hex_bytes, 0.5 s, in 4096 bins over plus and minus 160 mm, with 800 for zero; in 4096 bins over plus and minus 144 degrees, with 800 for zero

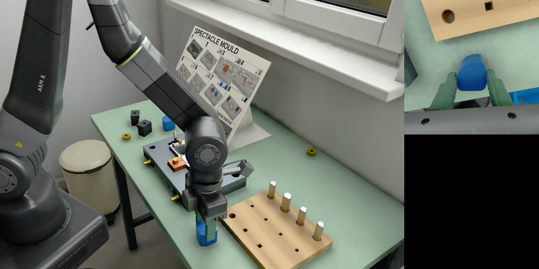R 6 578 498, 0 100 0, 40 0 -92, 40. Camera 611, 0 56 83, 100 0 0

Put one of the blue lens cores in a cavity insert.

8457436208017FE85ABA2
